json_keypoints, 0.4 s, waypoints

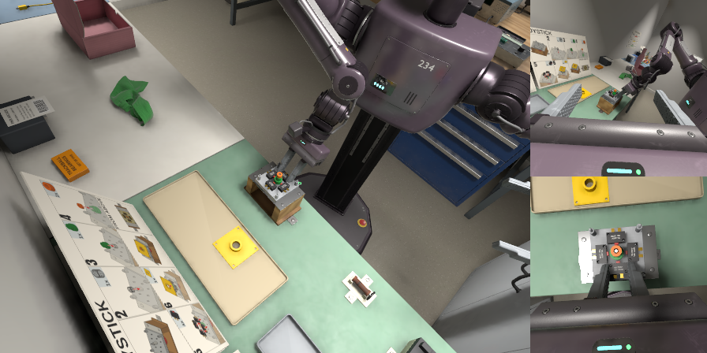R 429 -116 102, 43 -11 -90, -25 -97 0, 27. L 432 287 344, 20 -98 -7, -94 -21 28, 110. Base. Camera 927 40 756, -55 -24 -80, -56 81 15
{"right": {"points": [378.3, -101.9, 209.3, 435.2, -93.0, 101.5, 423.3, -138.3, 101.6]}, "left": {"points": [408.0, 403.9, 352.1, 371.4, 272.8, 362.2, 493.0, 300.5, 325.3]}, "base": [0.0, 0.0, 0.000]}

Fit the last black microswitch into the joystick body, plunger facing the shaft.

{"right": {"points": [378.2, -101.3, 209.4, 437.4, -85.5, 101.7, 421.2, -145.3, 101.9]}, "left": {"points": [407.2, 404.3, 352.3, 370.6, 273.3, 362.2, 492.2, 301.0, 325.6]}, "base": [0.1, 0.0, 0.000]}
